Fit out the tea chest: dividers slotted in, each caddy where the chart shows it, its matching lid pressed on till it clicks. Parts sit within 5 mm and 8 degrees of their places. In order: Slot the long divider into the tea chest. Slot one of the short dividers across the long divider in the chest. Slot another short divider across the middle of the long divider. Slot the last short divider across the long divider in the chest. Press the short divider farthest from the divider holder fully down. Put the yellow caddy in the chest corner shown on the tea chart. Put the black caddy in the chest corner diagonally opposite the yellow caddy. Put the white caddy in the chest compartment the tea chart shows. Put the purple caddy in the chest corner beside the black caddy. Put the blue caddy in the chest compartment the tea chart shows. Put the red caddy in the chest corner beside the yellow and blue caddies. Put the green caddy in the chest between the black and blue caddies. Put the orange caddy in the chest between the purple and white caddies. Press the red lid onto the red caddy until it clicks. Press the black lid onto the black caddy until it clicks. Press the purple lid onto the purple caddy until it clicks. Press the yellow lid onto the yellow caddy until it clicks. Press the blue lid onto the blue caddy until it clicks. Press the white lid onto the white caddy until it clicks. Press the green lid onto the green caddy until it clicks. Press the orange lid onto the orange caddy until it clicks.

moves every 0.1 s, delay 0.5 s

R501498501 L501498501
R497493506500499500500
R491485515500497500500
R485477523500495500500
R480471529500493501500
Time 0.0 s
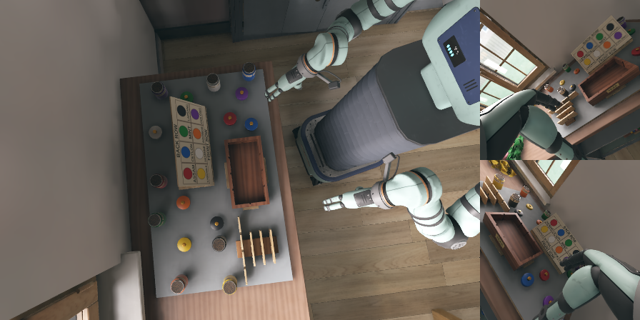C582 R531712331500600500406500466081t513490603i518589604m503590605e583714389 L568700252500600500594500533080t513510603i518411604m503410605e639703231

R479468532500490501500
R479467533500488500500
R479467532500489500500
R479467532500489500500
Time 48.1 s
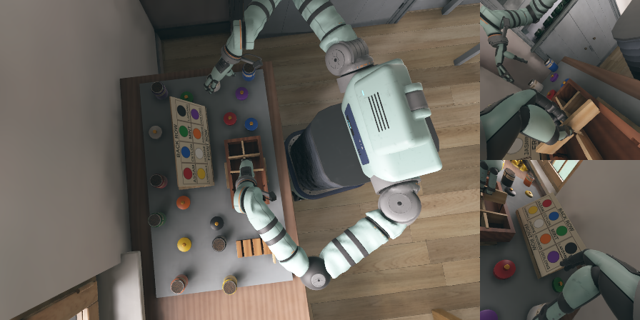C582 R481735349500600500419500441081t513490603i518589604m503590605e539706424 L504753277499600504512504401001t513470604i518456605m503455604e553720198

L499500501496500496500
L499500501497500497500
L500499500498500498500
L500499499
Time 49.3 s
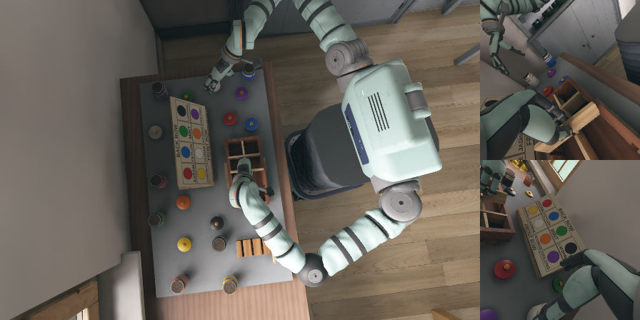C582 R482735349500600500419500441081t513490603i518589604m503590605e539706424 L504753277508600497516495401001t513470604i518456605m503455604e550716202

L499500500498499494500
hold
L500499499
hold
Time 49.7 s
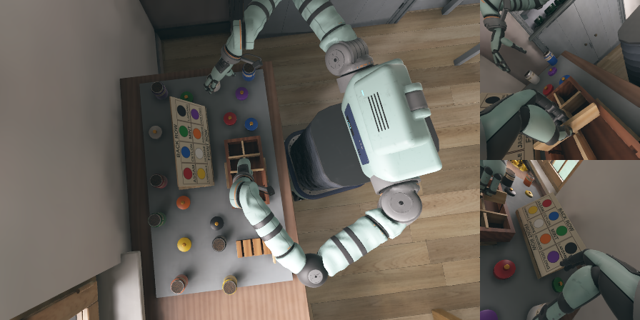C582 R481735349500600500419500441081t513490603i518589604m503590605e539706424 L504753277511599496519494402002t513470604i518456605m504455604e550716201

hold
L501500498500498500500
L503500498500496500500
L502500498500497498500
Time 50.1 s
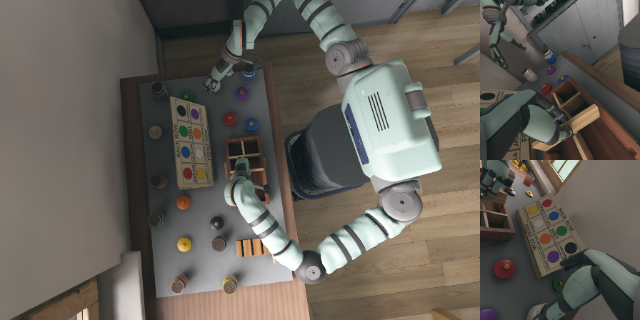C582 R481735349500600500419500441081t513490603i518589604m503590605e539706424 L504753277517598494519491402002t513470604i518456605m504455604e548715204

L500500498500499496500
L499500499499499496500
L499499499499499496500t502489497i499508497
L499499499499500495500
L499500499499500495500
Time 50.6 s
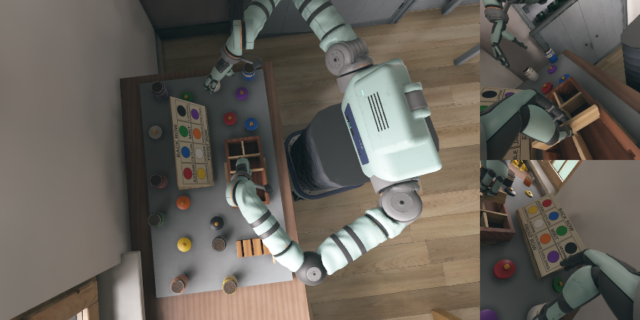C582 R481735349500600500419500441081t513490603i518589604m503590605e539706424 L504753277517598494523491403002t513470604i518456605m504455604e549714203

hold
hold
L501500498500498500500
L502500498500497500500
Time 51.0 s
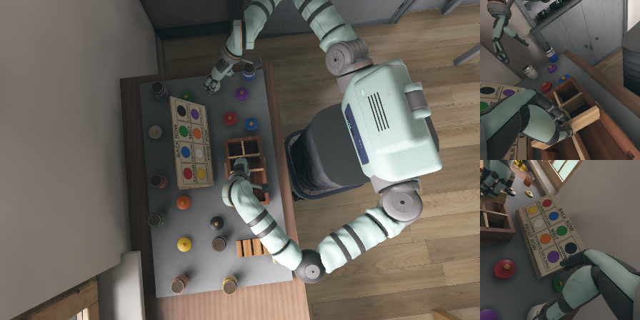C582 R482735349500600500419500441081t513490603i518589604m503590605e539706424 L503753277523597494523488403002t513471605i518457605m504455604e548714204

L501500498499498498500
L500500499499499496500
L500500499498500495500
L499500499498500495500
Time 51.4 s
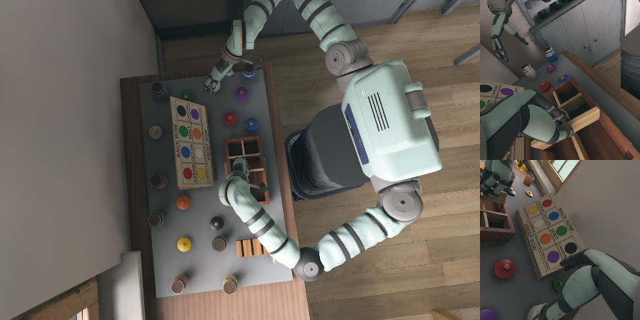C582 R481735349500600500419500441081t513490603i518589604m503590605e539706424 L503753277527596493523487403002t513471605i518457605m504455604e547713206

L499500499498499496500t502487496i499506497m500502500
L499500499499499496500
hold
L500500499499500499500
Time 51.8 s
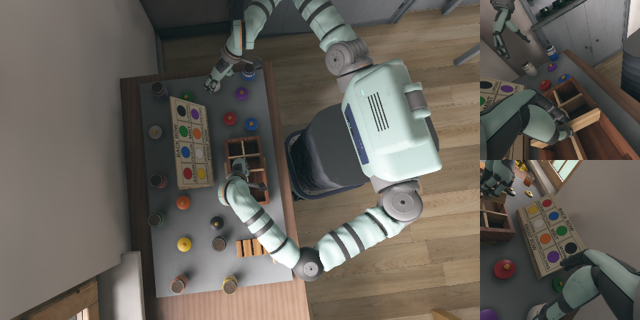C582 R481735349500600500419500441081t513490603i518589604m503590605e539706424 L503753277530595493524485404002t513471605i518457605m504455604e546713206

hold
hold
L500493498
L500488498
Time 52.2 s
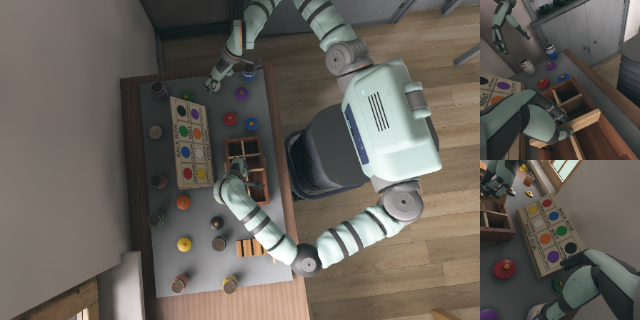C582 R482735349500600500419500441081t513490603i518589604m503590605e539706424 L503753277536593491524482405002t514471605i518457605m504455604e545712209

L500490499499498498500
L501494500499496496500
L502498499499497497500
L502500499500499498500
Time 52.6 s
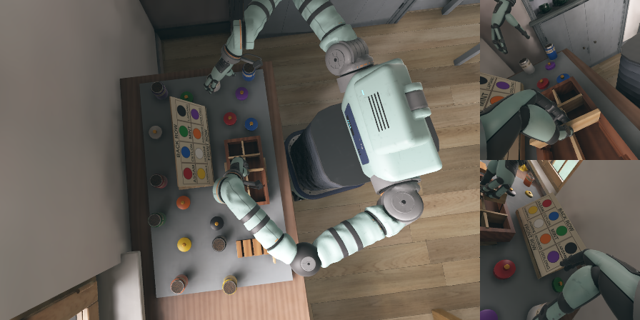C582 R481735349500600500419500441081t513490603i518589604m503590605e539706424 L503753277536593491524481405002t514471605i518457605m504455605e545712209

hold
hold
hold
L502497499
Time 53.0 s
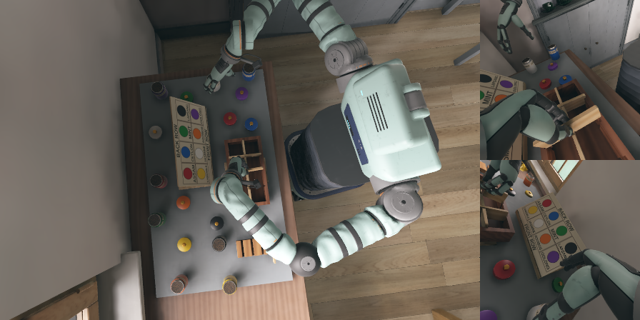C582 R481735349500600500419500441081t513490603i518589604m503590605e539706424 L502750277540591491526479406002t513470605i518457605m504454605e544709210

L502496499500501501500
L503497500500503504500
L504500500500505507500
L504500499500506508500e502500496
L504499499500506507500
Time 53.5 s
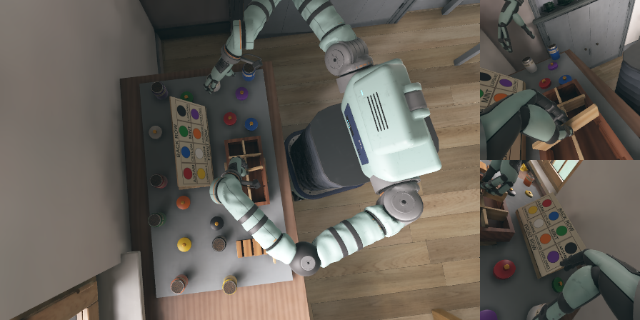C582 R481735349500600500419500441081t513490603i518589604m503590605e539706424 L502750277541591491526479406002t513470605i518456605m504454605e544709210

L503499499
L502500499501501501500
hold
hold
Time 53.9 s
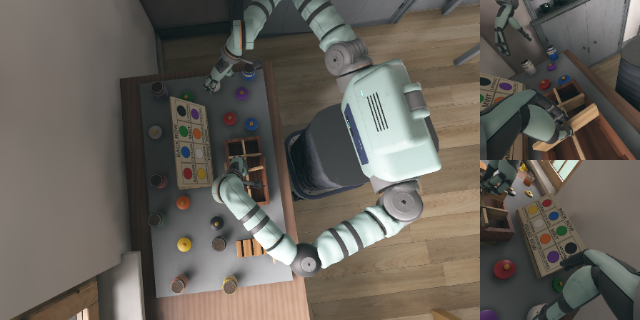C582 R481735349500600500419500441081t513490603i518589604m503590605e539706424 L503750277535593489523480405002t513470605i518456605m504454605e544709209

hold
L501498499500500501500t503488496m500503499
L501499499500501502500
L502500499500502502500
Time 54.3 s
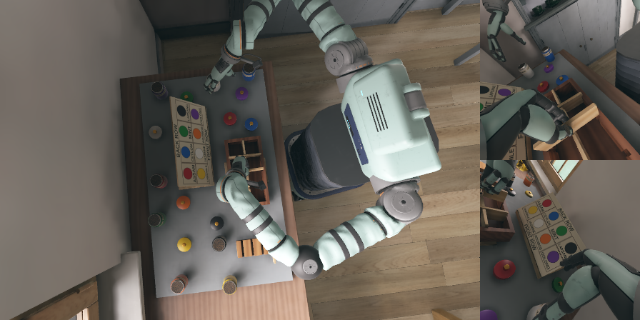C582 R481735349500600500419500441081t513490603i518589604m503590605e539706424 L503750277528595488519482404002t513470605i518456605m504454605e545709208

L502500499
L502501499
L502502499
L501502499
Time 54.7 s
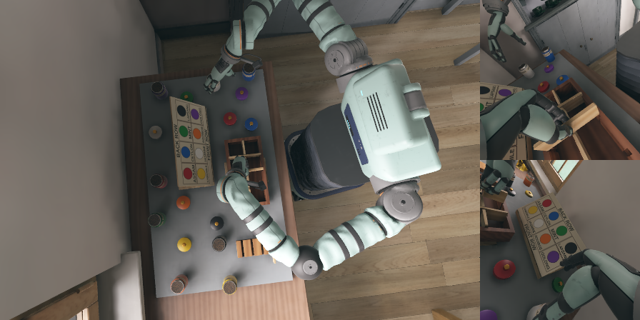C582 R481735349500600500419500441081t513490603i518589604m503590605e539706424 L503751277527595488519483403002t513470605i518456605m504454605e545710208

L501501499
L502501499
L502501499
L502501499
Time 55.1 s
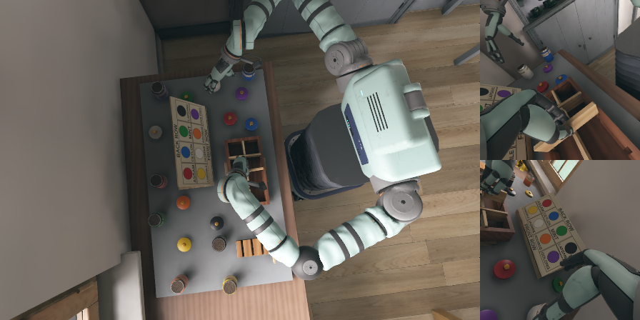C582 R481735349500600500419500441081t513490603i518589604m503590605e539706424 L503752276526596488518483403002t514470605i518456605m504455605e545710207

hold
hold
L501500499500501500500
L501500499500503500500
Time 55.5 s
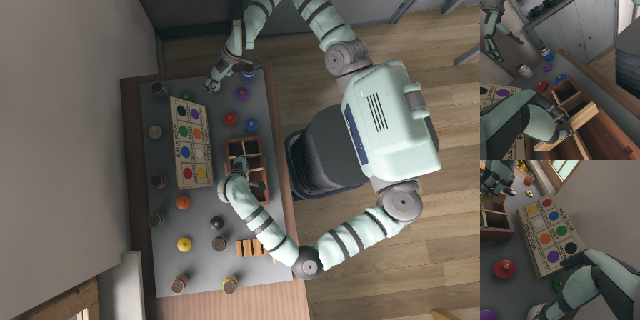C582 R481735349500600500419500441081t513490603i518589604m503590605e539706424 L503753276526596488518483403002t514470605i518456605m504455605e546711207

L502499499499502502500
L503499499498501504500
L503499500497500505500
L503499500497500504500
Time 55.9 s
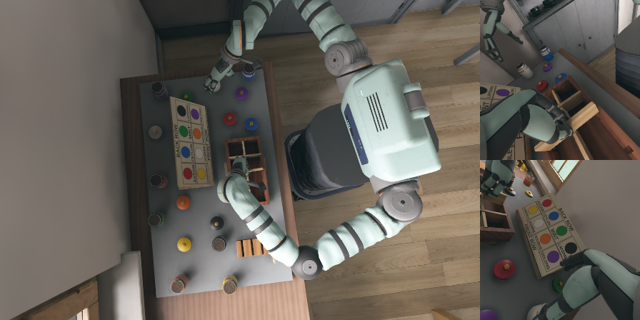C582 R481735349500600500419500441081t513490603i518589604m503590605e539706424 L503753276526596488518483403002t514470605i518456605m504455605e546711207

L503499500499500503500
hold
L503499499500500500500
hold
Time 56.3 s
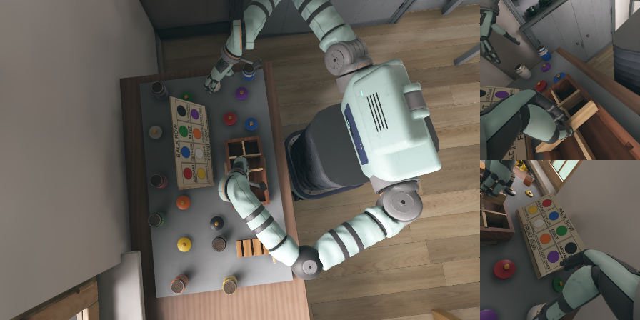C582 R481735349500600500419500441081t513490603i518589604m503590605e539706424 L503753276522596485516481403002t514470605i518456605m504455605e545711208

L502499499
L501499499500502500500i499506498m500504498
L501499499500503501500
L502499499499502503500
L503499499499501504500
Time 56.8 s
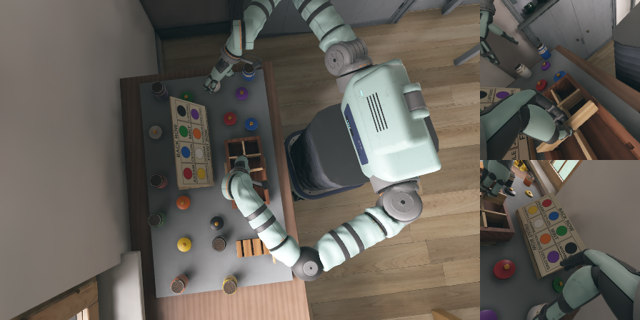C582 R481735349500600500419500441081t513490603i518589604m503590605e539706424 L503753277519597484517480403002t513470605i518456605m504454605e546710207

L503500499499500505500
L504500500499500505500
L504499500499500504500
hold
